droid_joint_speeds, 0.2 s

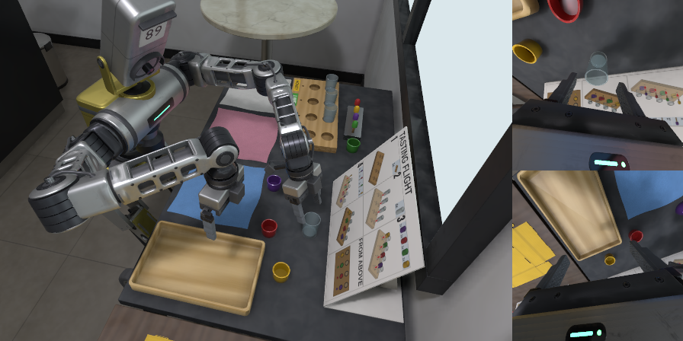R joints 128 45 -108 97 -63 97 -131, 430 -213 995, 0 0 -100, 0 100 0, 110. L joints 101 3 -98 62 88 -76 48, 582 -28 881, 32 -7 -94, 20 98 0, 72. Torso joints 273. Base. Camera 697 -627 1665, -28 62 -73, 90 43 1

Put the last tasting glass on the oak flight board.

[0.00, 0.00, 0.00, 0.00, 0.00, 0.00, 0.00, 0.00, -0.01, 0.00, 0.00, 0.00, 0.00, 0.01, 0.00, 0.34, 0.000, 0.000, 0.000, 0.00]
